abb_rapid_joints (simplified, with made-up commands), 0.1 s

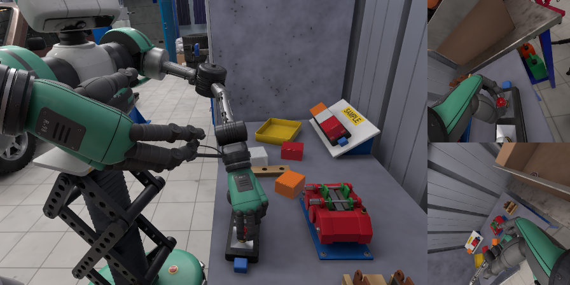R joints 23 62 21 106 105 -82 87, 459 -314 409, 15 98 -14, 78 -20 -60, 96, tips 15 -12 123, 21 106 124, 4 106 125, -13 107 122, -28 104 102. L joints 78 9 -90 75 67 -47 12, 507 -145 54, 1 1 -100, -52 85 0, 16, tips 15 -30 124, 25 -60 125, 5 -62 125, -10 -43 56, -22 -42 51. Torso joints 304. Base. Camera 634 -587 513, -33 83 -45, 94 34 -8
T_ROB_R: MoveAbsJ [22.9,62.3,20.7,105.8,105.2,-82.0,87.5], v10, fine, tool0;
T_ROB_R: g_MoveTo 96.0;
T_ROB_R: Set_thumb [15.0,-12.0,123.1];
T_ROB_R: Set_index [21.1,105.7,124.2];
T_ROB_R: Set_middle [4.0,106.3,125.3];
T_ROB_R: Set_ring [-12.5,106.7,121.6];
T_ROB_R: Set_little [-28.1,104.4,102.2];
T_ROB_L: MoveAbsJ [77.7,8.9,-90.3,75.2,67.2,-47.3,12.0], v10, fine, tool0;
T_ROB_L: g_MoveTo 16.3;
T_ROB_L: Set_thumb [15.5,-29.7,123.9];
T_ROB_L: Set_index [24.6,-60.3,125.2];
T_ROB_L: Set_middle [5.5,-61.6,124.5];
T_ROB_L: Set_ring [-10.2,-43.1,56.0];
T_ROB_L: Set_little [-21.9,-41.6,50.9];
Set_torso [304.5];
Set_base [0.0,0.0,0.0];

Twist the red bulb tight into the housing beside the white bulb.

T_ROB_R: MoveAbsJ [23.3,62.4,20.3,105.5,105.3,-81.9,87.4], v20, fine, tool0;
T_ROB_R: Set_thumb [14.9,-12.0,123.1];
T_ROB_R: Set_index [21.1,105.6,124.3];
T_ROB_R: Set_ring [-12.6,106.7,121.6];
T_ROB_L: MoveAbsJ [75.5,6.8,-86.7,66.5,85.1,-49.1,-21.6], v400, fine, tool0;
T_ROB_L: g_MoveTo 1.5;
T_ROB_L: Set_thumb [19.6,-53.9,115.2];
T_ROB_L: Set_index [21.3,-45.5,119.5];
T_ROB_L: Set_middle [5.4,-51.1,120.0];
T_ROB_L: Set_ring [-10.4,-43.4,55.8];
T_ROB_L: Set_little [-21.3,-41.0,51.7];
Set_torso [303.5];
